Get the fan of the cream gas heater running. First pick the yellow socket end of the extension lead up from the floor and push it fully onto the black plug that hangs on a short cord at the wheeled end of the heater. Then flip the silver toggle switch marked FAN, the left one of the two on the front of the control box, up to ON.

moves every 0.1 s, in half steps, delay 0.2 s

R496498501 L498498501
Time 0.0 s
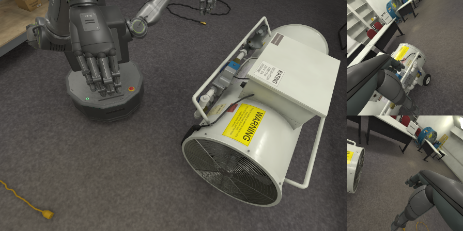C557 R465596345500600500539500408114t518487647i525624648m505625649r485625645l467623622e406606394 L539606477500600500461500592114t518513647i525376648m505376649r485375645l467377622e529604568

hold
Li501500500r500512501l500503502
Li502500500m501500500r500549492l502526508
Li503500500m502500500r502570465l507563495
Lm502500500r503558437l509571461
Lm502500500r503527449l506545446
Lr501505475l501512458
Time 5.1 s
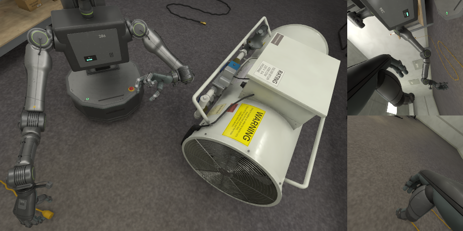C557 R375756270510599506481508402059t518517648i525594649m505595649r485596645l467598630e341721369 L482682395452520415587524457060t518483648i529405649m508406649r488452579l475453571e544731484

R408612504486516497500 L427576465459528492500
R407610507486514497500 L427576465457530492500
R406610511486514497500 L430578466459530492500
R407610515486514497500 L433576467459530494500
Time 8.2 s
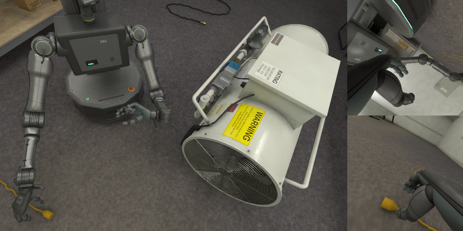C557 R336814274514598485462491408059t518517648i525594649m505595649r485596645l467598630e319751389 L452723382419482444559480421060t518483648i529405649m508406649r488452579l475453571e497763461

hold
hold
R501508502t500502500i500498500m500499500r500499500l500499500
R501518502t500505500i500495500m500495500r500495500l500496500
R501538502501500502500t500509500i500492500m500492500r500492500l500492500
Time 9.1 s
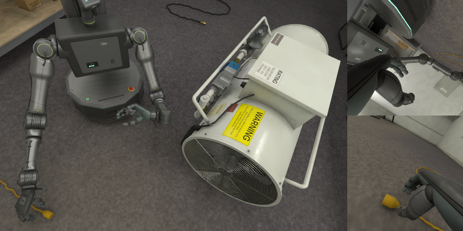C557 R336820274514598485462491408045t518524648i525587649m505587649r485588645l467590630e320755389 L452725382419482444559480421060t518483648i529405649m508406649r488452579l475453571e498767461

R501544502t501514497i500493498m500495499
R498530501t500501500i500499500m500499500
R498520501t500509498i500495499m500498499
Rt499495501i500502501m500502501
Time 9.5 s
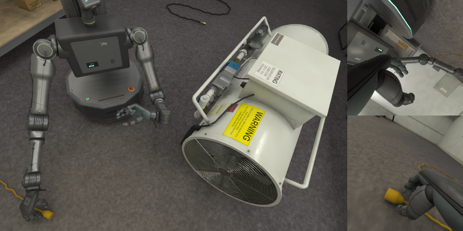C557 R336830274513598485462492408036t518529647i525583649m504583649r485584645l467586630e325755387 L452725382419482444559480421060t518483648i529405649m508406649r488452579l475453571e498767461

R501502502
Rm500501501
hold
hold
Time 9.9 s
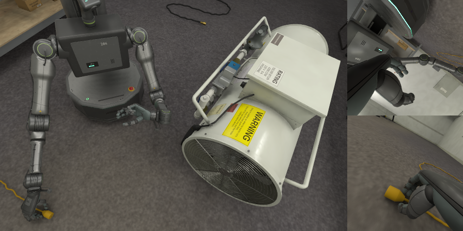C557 R336833274513598485462491408034t518530647i525582649m505583649r485584645l467586630e326754387 L452725382419482444559480421060t518483648i529405649m508406649r488452579l475453571e498767461

Rt500503500i500496500m500496500r500496500l500496500
Rt500505500i500495500m500494500r500495500l500495500
Ri500495500m500494500r500495500l500495500
Rt500504500i500495500m500494500r500495500l500495500
Rt500503500i500495500m500494500r500495500l500494500
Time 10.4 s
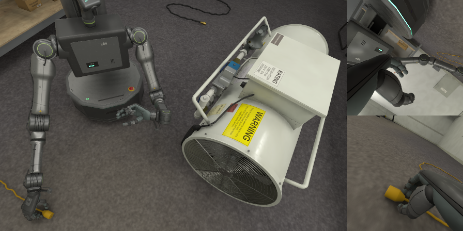C557 R336833274513598485462491408030t518531648i525579649m505579649r485580645l467582630e326754387 L452725382419482444559480421060t518483648i529405649m508406649r488452579l475453571e498767461

Rt500503501i500494500m500494500r500495500l501494500
Rt500503501i500494500m500494500r500495500l501494500
Rt500504500i500499500m500494500r500495500l500494500
Rt500501499m500494499r500495500l500495500
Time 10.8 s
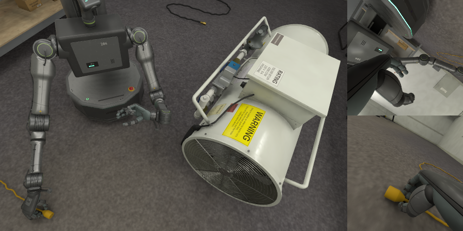C557 R336833274513598485462491408019t518535648i525574650m505572650r485574645l467575630e326754387 L452725382419482444559480421060t518483648i529405649m508406649r488452579l475453571e498767461

Ri500501499m500494499r500495500l500494500
Rm500494499r500495500l500494500
Rm500494500r500495500l500494500
Rm500494499r500495500l500494500
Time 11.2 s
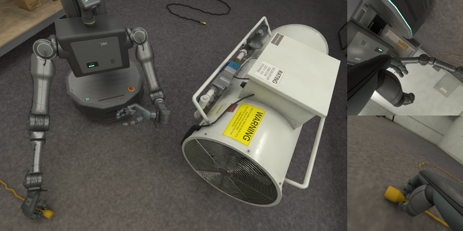C557 R336833274513598485462491408016t518535648i525573649m504566650r485568645l467568630e326754387 L452725382419482444559480421060t518483648i529405649m508406649r488452579l475453571e498767461

Rt501508499i500498500m501497499r500498500l500501500
Rt502522494i500491497m501495496r500498499l501502500
Rt503533489i499485495m501491495
Rt504536486i499484494m501489494
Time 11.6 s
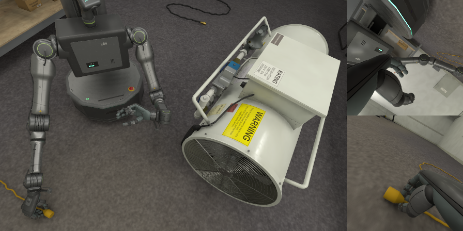C557 R336833274513598485462491408016t517533648i525573649m504562650r485563645l467562630e326754387 L452725382419482444559480421060t518483648i529405649m508406649r488452579l475453571e498767461

Rr500498500l500499500
hold
Ri499483494m500487494r500497500
Rr501495498l500499500
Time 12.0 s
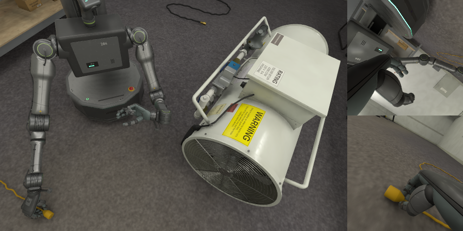C557 R336833274513598485462491408011t518538648i525571649m505564650r485563645l468564630e326754387 L452725382419482444559480421060t518483648i529405649m508406649r488452579l475453571e498767461

Rt504534486r501494498
Rt504535486m502487494l500499500
hold
hold
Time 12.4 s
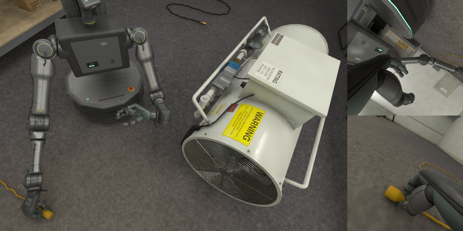C557 R336833274513598485462491408011t517538648i524571649m503563650r485562645l467563630e326754387 L452725382419482444559480421060t518483648i529405649m508406649r488452579l475453571e498767461

hold
hold
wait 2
R501490502
R501478502
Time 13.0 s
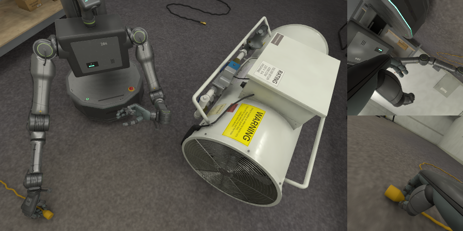C557 R336833274513598485462491408011t518538648i524571649m505563650r485561645l467562630e326754387 L452725382419482444559480421060t518483648i529405649m508406649r488452579l475453571e498767461

R499456503
R500432500i500481493m500487494r500496498l500499500
R505414502502498499500
R515406507503496497500
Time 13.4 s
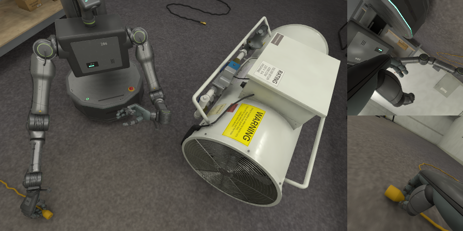C557 R336829274513598485462491408010t518539648i524571649m505563650r485560645l467562630e325755388 L452726382419482444559480421060t518483648i529405649m508406649r488452579l475453571e498767461

R532410518507488491500
R552418530510482486500
R570426540514474480500
R582432549516468475500
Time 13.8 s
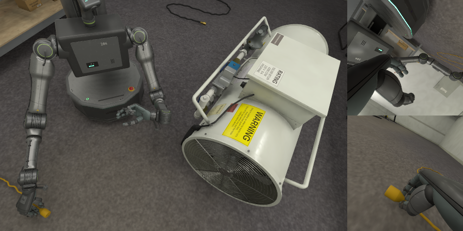C557 R339816276516598488465494407010t517538648i524571649m503562650r485560645l467561630e319756390 L452725382419481444559480421060t518483648i529405649m508406649r488452579l475453571e498767461

R588438555518466472500
R590438559519464470500
R590438561519462470500
R589438561519462470500
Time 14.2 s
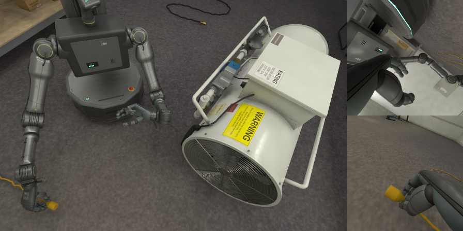C557 R351807283529596499479505402010t517538648i524571649m503562650r485560645l467561630e315756392 L452725382419481444559480421060t518483648i529405649m508406649r488452579l475453571e498767461

R589438563519462470500
R590438565519462470500
R589436568518462468500
R589436568518462468500
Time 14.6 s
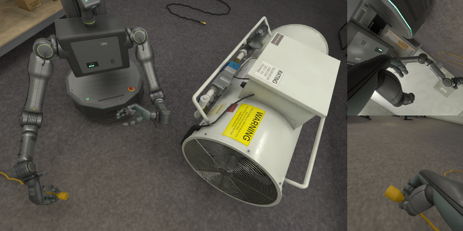C557 R365798294542590514500516401010t517538648i524571649m503562650r485560645l467561630e313756392 L452725382419481444559480421060t518483648i529405649m508406649r488452579l475453571e498767461

R587434568516462469500
R588434570515462467500
R586432571517462466500
R586432573517462466500
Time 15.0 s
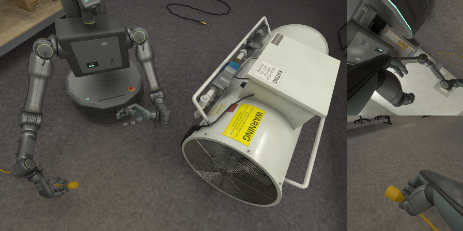C557 R379788305551580531522522405010t517538648i524571649m503562650r485560645l467561630e313755391 L452725382419481444559480421060t518483648i529405649m508406649r488452579l475453571e498767461

R584432571517462466500
R582432572515464467500
R580432573515464467500
R580430573515464465500
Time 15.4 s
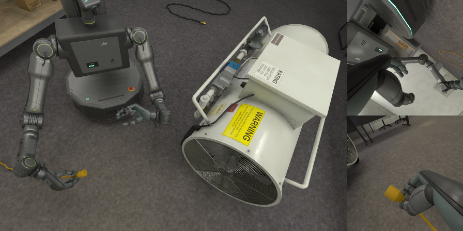C557 R392778317556568548545524414010t517538648i524571649m503562650r485559644l467561630e316754389 L452725382419482444559480421060t518483648i529405649m508406649r488452579l475453571e498767461

R578430574517464464500
R576430572515464465500
R576430572515464465500
R576430572515464465500
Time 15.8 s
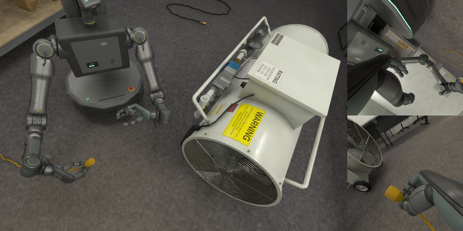C557 R404767329556553563564521426010t517538648i524571649m503562650r485559644l467561630e321755388 L452725382419481444559480421060t518483648i529405649m508406649r488452579l475453571e498767461

R571432572515466465500
R570432574515466465500
R567430573515466465500
R567430573515466465500
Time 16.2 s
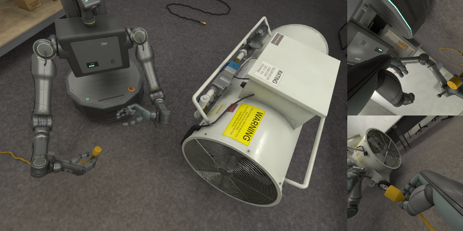C557 R416756340551538577580513441010t517538648i524571649m503562650r485559644l467561630e330756387 L452725382419481444559480421060t518483648i529405649m508406649r488452579l475453571e498767461

R567432573515464465500
R566432574515464465500
R566432576515464465500
R564434575515466465500
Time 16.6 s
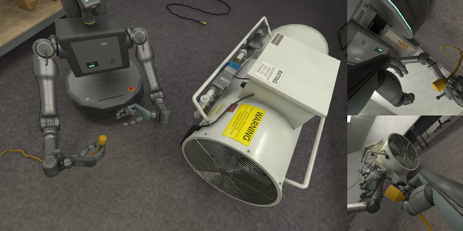C557 R426745352542523588590501457010t517538648i524571649m503562650r485558644l467561630e340757387 L452725382419481444559480421060t518483648i529405649m508406649r488452579l475453571e498767461

R561436573515468465500
R555442567514470467500
R542454555510476475500
R530466540508482482500
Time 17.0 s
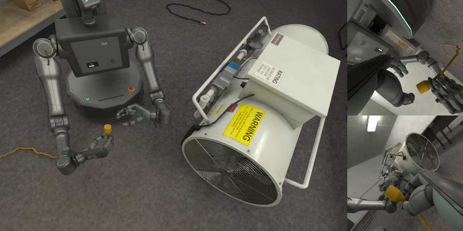C557 R435735364528509596595486473010t517538648i524571649m503562650r485558644l467561630e353757389 L452725382419481444559480421060t518483648i529405649m508406649r488452579l475453571e498767461

R517478524505490490500
hold
hold
hold
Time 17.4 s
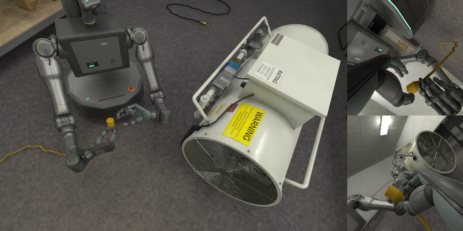C557 R439730370519503598596478482010t518538648i524571649m503562650r485558644l467561630e361757391 L452725382419481444559480421060t518483648i529405649m508406649r488452579l475453571e498767461

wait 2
L494498496498500501500t500496500i499503500m500502500
L486498492496502501500t500494500i499505500m500505500
L473498484492504503500i500505500
L462496478493504505500t500495500i500505500m500505500
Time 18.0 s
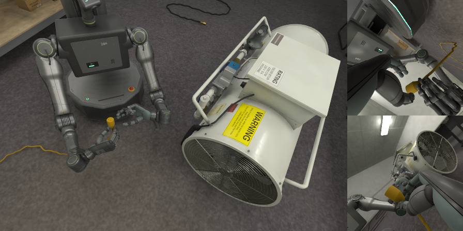C557 R439729370519503598596477482010t518538648i524571649m503562650r485558644l467561630e362757391 L452725382419481444559480422057t518482648i528407649m508407649r488452579l475453571e498767461

L454492472493504505500t500494499i500504499r500500499l500500499
L450490469t501476494i499512497m500511497r500500497l500500497
L455490472496502501500t499500500i500501500m500501500r500500499l501500500
L462490478m500498501r500500501l501500501
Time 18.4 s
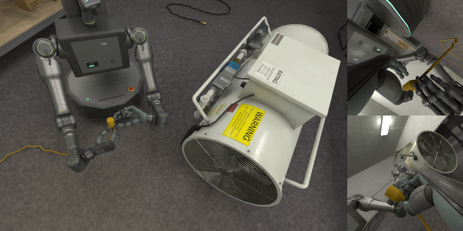C557 R439729370519503598596477482010t518538648i524571649m503562650r485558644l467561630e362757391 L446725379418477447557478421043t518474648i528413649m507413649r488452578l474453571e493766457

L475492484
L481492490t500505501
Li500499500
hold
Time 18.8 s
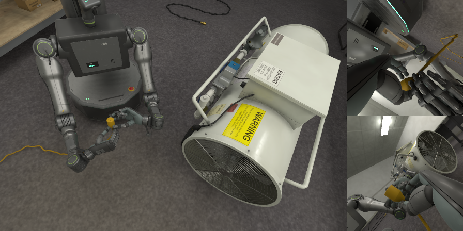C557 R439729370519503598596477482010t518538648i524571649m503562650r485558644l467561630e362757391 L440724375418476448557478421044t517475648i528414649m508413649r488452579l475453571e487765453

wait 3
Lt500497500i500502500m500502500
Lt500494500i500505500m500505500
Lt500491500i500508500m500508500
Lt500489500i500510500m500510500
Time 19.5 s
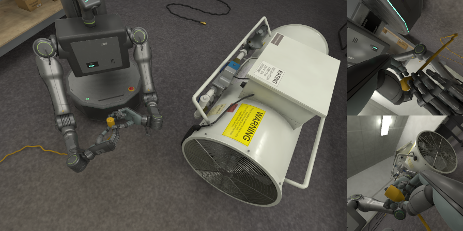C557 R439729370519503598596477482010t518538648i524571649m503562650r485558644l467561630e362757391 L439723375418476448557478421044t518475648i528413649m508413649r488452579l475453571e486765452

Lt500490500i500511500m500510500
Lt502480494i499508498m499509496r500500498l500500499
Lt505458482i497517493m499518490r500500496l500500497
Lt508443468i496525488m499526485
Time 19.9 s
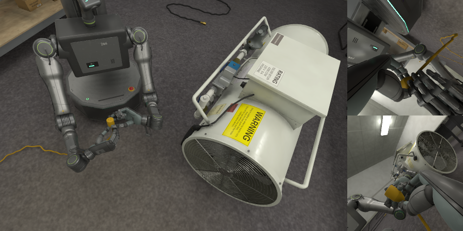C557 R439729370519502598596477482010t518538648i524571649m503562650r485558644l467561630e362757391 L439723375418476448557478421030t518469649i529422650m508421650r488452579l475453571e486765452

Lt508446470r500500496l501499497
Lt508444470i496529489m498530486r500500497l501499497
Lr500500497l501499497
Lr500499497l500499497
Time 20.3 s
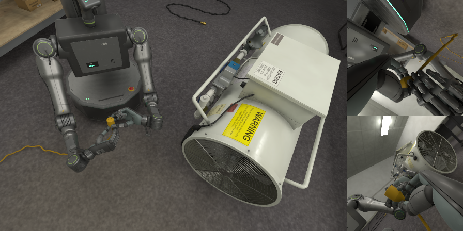C557 R439730371519503598596477482010t518538648i524571649m503562650r485557643l467561630e362757391 L439723375418476448557478421027t518466648i529422649m510420649r488452575l475453568e486765452

hold
Lt508444469r500499497l500499497
hold
Rt504536486 Lr499499497l500499498
